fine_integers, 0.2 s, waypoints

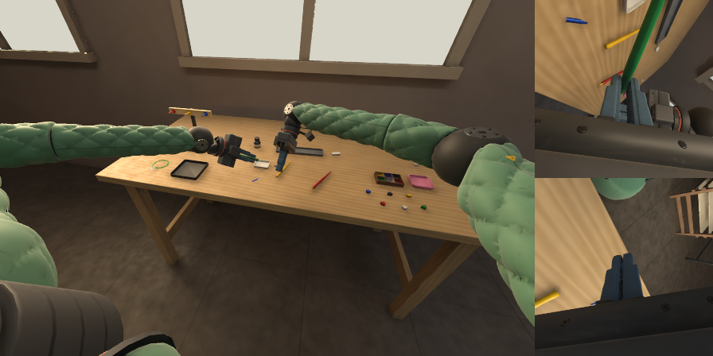R 726 266 111, -64 1 -77, -77 4 64, 1. L 731 385 121, 64 -54 -55, 64 -3 77, 9. Camera 141 44 543, 72 33 -61, 42 -91 0
72639,26637,11139,17772,-18537,-6536,141,73116,38502,12080,17413,12849,2671,917

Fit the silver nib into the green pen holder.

72680,27435,11106,17782,-18539,-6536,0,72955,34054,12080,17414,12848,2661,0
